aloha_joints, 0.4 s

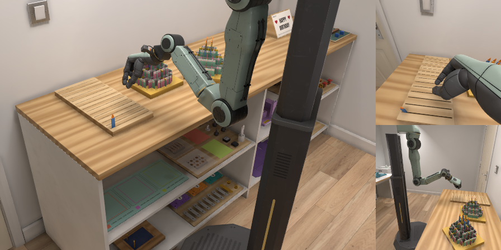R joints 28 -3 122 20 -76 19, 554 -120 167, 29 40 -87, 83 -56 2, 0, tips 19 43 149, 21 70 151, 8 53 89, -13 48 80. Torso joints 737. Base. Camera -168 1098 914, 29 -78 -56, -93 -37 4
[0.491, -0.050, 2.123, 0.347, -1.322, 0.330, 0.00, 0.019, 0.043, 0.149, 0.021, 0.070, 0.151, 0.008, 0.053, 0.089, -0.013, 0.048, 0.080, 0.737, 0.000, 0.000, 0.000]

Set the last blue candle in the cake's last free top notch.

[0.236, -0.164, 2.152, 0.154, -1.190, 0.559, 0.00, 0.019, 0.042, 0.149, 0.021, 0.070, 0.151, 0.008, 0.053, 0.089, -0.013, 0.049, 0.079, 0.737, 0.000, 0.000, 0.000]
